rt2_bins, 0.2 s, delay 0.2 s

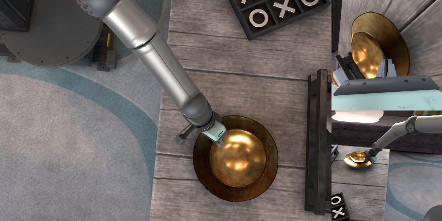R 671 -448 55, 46 -34 -82, -67 47 -57, 7. Camera 513 -531 1082, -1 16 -99, 100 10 0

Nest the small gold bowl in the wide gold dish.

0 128 128 125 128 128 128 254
